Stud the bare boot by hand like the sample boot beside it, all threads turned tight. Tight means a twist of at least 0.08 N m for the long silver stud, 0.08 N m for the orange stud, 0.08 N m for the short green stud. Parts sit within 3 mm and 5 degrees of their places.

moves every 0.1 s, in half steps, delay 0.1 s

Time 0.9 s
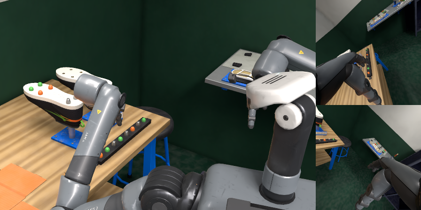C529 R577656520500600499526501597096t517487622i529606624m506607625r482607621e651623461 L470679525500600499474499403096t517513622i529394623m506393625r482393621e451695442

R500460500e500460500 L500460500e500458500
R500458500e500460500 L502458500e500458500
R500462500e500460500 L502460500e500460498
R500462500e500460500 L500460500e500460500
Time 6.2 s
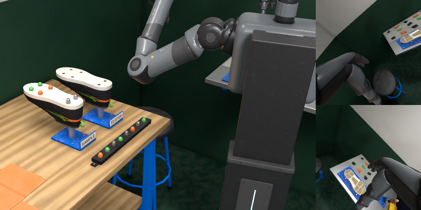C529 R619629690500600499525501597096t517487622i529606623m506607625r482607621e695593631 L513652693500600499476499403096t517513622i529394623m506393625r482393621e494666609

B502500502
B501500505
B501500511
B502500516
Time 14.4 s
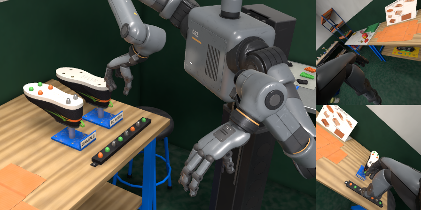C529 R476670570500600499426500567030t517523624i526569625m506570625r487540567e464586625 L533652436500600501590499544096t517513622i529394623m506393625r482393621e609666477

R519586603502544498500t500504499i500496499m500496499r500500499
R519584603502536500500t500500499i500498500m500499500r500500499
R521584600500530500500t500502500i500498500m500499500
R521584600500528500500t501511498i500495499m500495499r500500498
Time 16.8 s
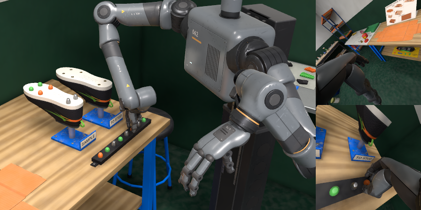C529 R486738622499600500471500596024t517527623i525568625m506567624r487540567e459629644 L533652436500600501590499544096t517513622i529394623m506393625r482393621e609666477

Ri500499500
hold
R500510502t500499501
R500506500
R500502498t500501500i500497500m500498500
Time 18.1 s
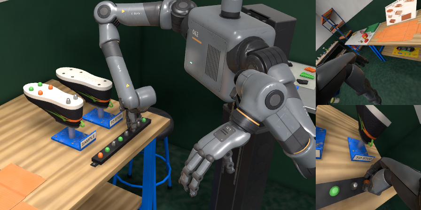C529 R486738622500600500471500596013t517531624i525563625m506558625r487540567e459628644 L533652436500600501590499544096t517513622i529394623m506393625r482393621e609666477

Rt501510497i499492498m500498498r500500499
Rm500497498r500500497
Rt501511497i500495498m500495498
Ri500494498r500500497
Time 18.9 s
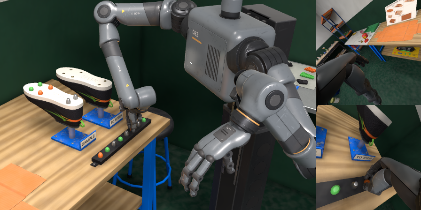C529 R486738622500600499471501596009t517533624i525558624m506559625r487540561e459628644 L533652436500600501590499544096t517513622i529394623m506393625r482393621e609666477

R500484502t501512497
R500456500t501511497r500501498
R498426498500498500500
R491394493500490502500t501510497r500501499e509418527
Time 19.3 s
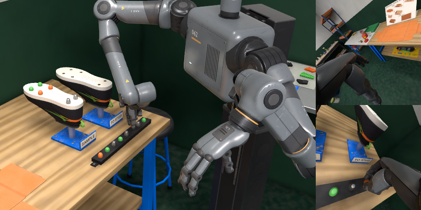C529 R485729622500600500471500596008t517534624i525558624m506559625r487541558e459622647 L532652436501600501590499544096t517513622i529394623m506393625r482393621e609666477

R485374488500484502500
R480368482502488500500r500501499
R472368483502494500500
R454382505
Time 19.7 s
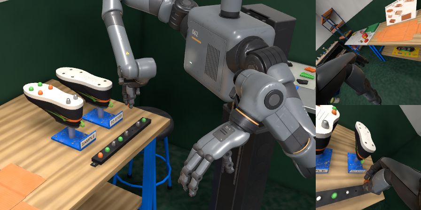C529 R481702618500600500463500593009t517533624i525558624m506559625r487542557e466602657 L532652436501600501590499544096t517513622i529394623m506393625r482393621e609666477

R435402533500494500500
R419440567500478500500
R411478590500458500500i500496499
R419498591500440500500
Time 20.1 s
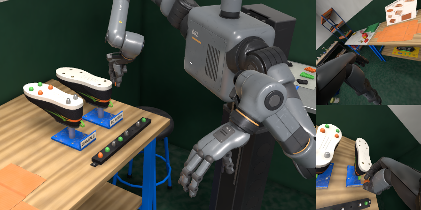C529 R465688630501600499448501586009t517533624i525558625m506559625r487542557e491598685 L532652436501600501590499544096t517513622i529394623m506393625r482393621e609666477

R427502584502426502500e678534586
R423498587502432504500t500510497e656510546
R414494600504448504500e615498520
R407496604502460502500e567498507
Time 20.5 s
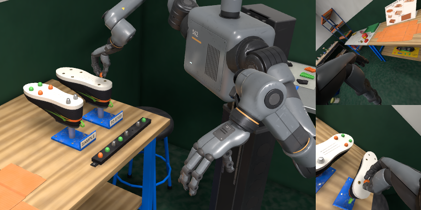C529 R448688649501600500415501553009t517533624i525558625m506559625r487542557e522602697 L533652436500600501590499544096t517513622i529394623m506393625r482393621e609666477

R405502607500464502500e530496501
R414506598500472502500e506496499
R434508577500480502500e490498499
R461506546500488502500
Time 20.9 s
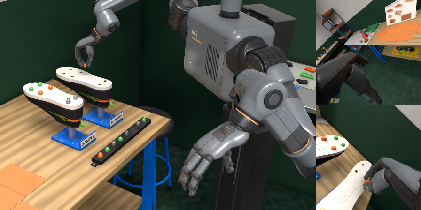C529 R431689668501600500406501534009t517533624i525558625m506559625r487542557e525602697 L532652437501600501590499544096t517513622i529394623m506393625r482393621e609666477

R482500520
R496500504
R500500500500500502500
hold
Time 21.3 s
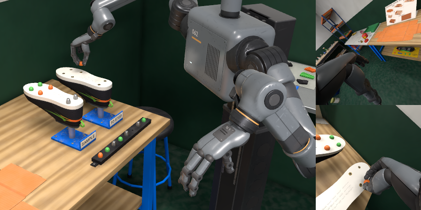C529 R428689671500600500405500532009t517533624i525558625m506559625r487542557e524601697 L533652436500600501590499544096t517513622i529394623m506393625r482393621e609666477

hold
hold
R501514494
R501526492
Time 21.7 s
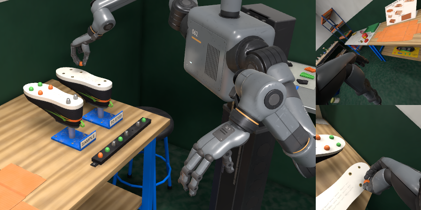C529 R428690671500600500405500532009t517533624i525558625m506559625r487542557e523601697 L533652437501600501590499544096t517513622i529394623m506393625r482393621e609666477

R499528494
R498524500
R498518502
R498510504
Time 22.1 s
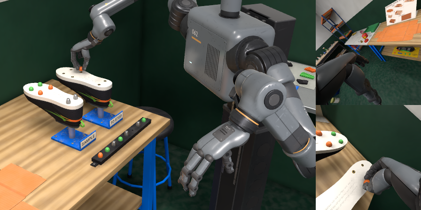C529 R428695670500600500405500532009t516533624i525558625m506559625r487542557e519601696 L532652437501600501590499544096t517513622i529394623m506393625r482393621e609666477

R498506502
R498508502
R500508500
R500508500
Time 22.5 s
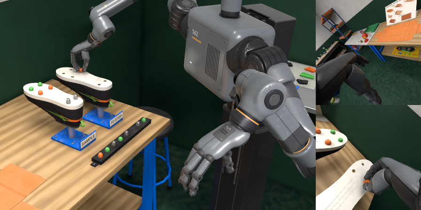C529 R428697670500600500405500532009t516533624i524558625m506559625r487542557e518601696 L533652436500600501590499544096t517513622i529394623m506393625r482393621e609666477

hold
hold
hold
R500504500500542498500t502513496i500494498m500493497
R498504500500584498500t502514496e445506490
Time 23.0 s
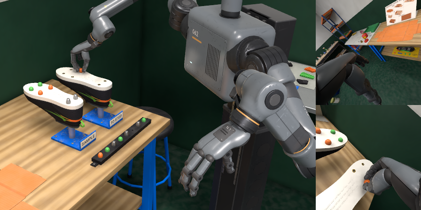C529 R428697670500600499407500536009t516533624i525558625m506559625r487542557e516601696 L533652436500600501590499544096t517513622i529394623m506393625r482393621e609666477

R498504500500606500500
R498502500500616500500
R500504502500622500500
R500504502500622498500
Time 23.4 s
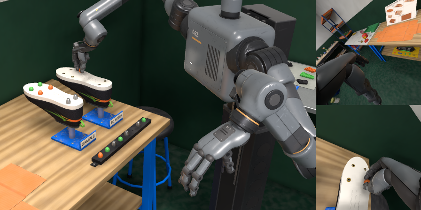C529 R428697671499600499470501595008t517534624i524558625m506559625r487542557e497601689 L533652436500600501590499544096t517513622i529394623m506393625r482393621e609666477

R500504502500622498500e409502443
R502504500500622498500
R502502500500622498500
R502504500500620498500
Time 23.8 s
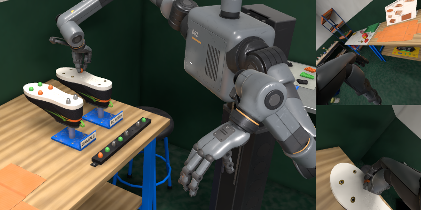C529 R428697671499600500547501588008t517534624i525558625m506559625r487542557e481603679 L533652436500600501590499544096t517513622i529394623m506393625r482393621e609666477

R504504498500612498500
R504504498500598500500
R502504498498560500500
hold
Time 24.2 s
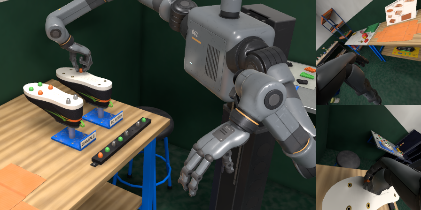C529 R428697671500600500596500529008t517534624i525558625m506558624r487542557e477607676 L532652437500600501590499544096t517513622i529394623m506393625r482393621e609666477

R502504498500504500500
hold
hold
R502504500498532498500t500514496
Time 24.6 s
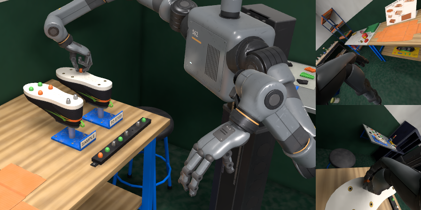C529 R428697671499600501596500528008t517534624i525558625m506558624r487542557e477607676 L532652436501600501590499544096t517513622i529394623m506393625r482393621e609666477

R504504502498566498500e500510502
R504504502498592500500
R504504500500604500500
R504504500498610500500
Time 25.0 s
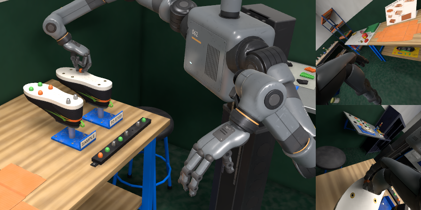C529 R428697671500600501595501467008t516533624i524558624m506558624r487542557e479610678 L532652436501600501590499544096t517513622i529394623m506393625r482393621e609666477

R504504498498612500500
R504504498498614500500
R504504498498614500500
R502504498498612500500
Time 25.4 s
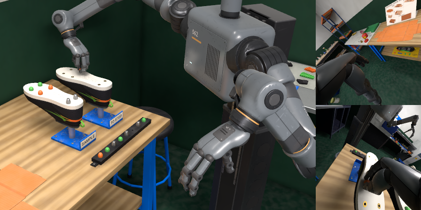C529 R428697671500600501549501413008t516533624i524557624m506558624r487542557e490607687 L533652437501600501590499544096t517513622i529394623m506393625r482393621e609666477

R502504498498610500500t501511497i500496499m500495498
R502502498498600500500t500504499i500499499m500498499
R502500498498574500500t500499500i500501500m500501500
R500500500498508500500t501499500i500501500m500501500
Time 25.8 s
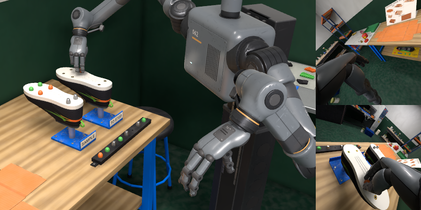C529 R429697671500600501476501403010t515533624i524558624m506559625r487542557e504601692 L533652437500600501590499544096t517513622i529394623m506393625r482393621e609666477

R500498500500438500500t501498500i500502500m500501500
R500498500500398500500t501498500i500503500m500502500
R498496502500384498500t500495499i501506500m500505499r500499501e418534463
R498494502502382498500t500495499i501506500r500499505
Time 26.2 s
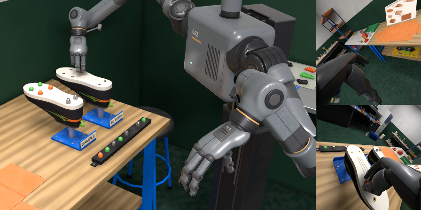C529 R429696671499600500523500403015t516530624i525561624m506562625r487542557e492606688 L532652437501600501590499544096t517513622i529394623m506393625r482393621e609666477

R498492500502378500500t500497500m500503500r500498506
R500498500502378500500t501500500r500499506e443512456
R498498500502378500500r500499505
R496498500502380500500
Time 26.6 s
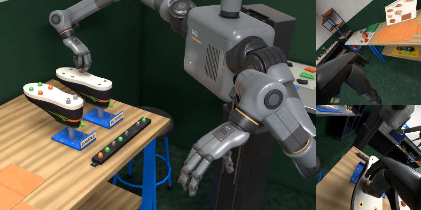C529 R429696671499600500590501457023t517527624i525566624m506566625r487540563e480609679 L532652437501600501590499544096t517513622i529394623m506393625r482393621e609666477

R496498500502382500500r500500502
R496498500502378500500
R498498500502378500500e508474501
R498498498502380500500
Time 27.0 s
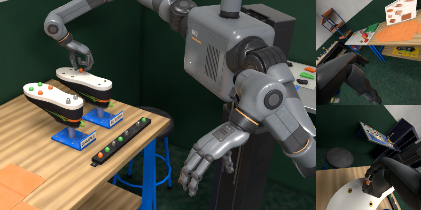C529 R428696672500600499590500543022t517527624i525566624m506566625r487540566e479605677 L532652436501600501590499544096t517513622i529394623m506393625r482393621e609666477

R498498498502378500500
R498500498502380502500
R500500498500380502500
R500500496500380500500
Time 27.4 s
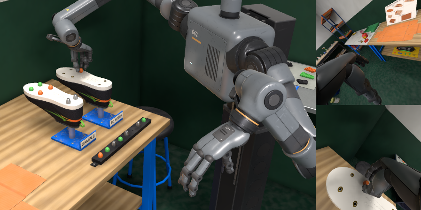C529 R427696671500600500522500597022t517527624i525566624m506566625r487540566e489601685 L532652436501600501590499544096t517513622i529394623m506393625r482393621e609666477

R502502496500382500500
R502504496500380500500
R504508498500382502500t500503500i500498500m500497500e603506541
R504508498500388502500t500505500i500496500m500495500e594508530
